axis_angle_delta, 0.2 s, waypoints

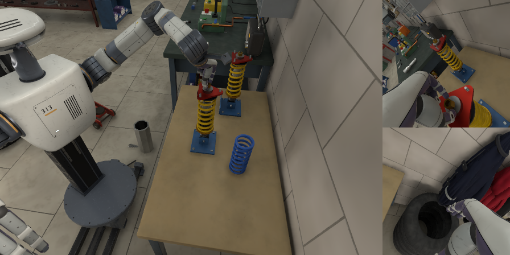R 547 -303 494, 0 0 -100, 100 0 0, 96, tips 15 -12 123, 21 106 124, 4 106 125, -13 107 122, -28 104 102. L 539 368 358, 0 1 -100, 8 -100 -1, 13, tips 15 -28 124, 15 -67 125, 6 -43 74, -10 -40 66, -22 -39 60. Base. Camera 838 -258 840, -35 59 -73, 86 52 0

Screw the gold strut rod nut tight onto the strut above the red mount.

right position: 0.0 0.0 0.0
left position: -0.1 0.1 0.1; rotation: 0.00 0.00 1.00 1.5; gripper: 0.7; thumb: 0.0 -0.4 0.0; index: 0.0 0.3 0.0; middle: 0.0 0.0 0.0; ring: 0.0 0.0 -0.1; little: 0.0 0.0 -0.1
base: 0.0 0.0 0.0
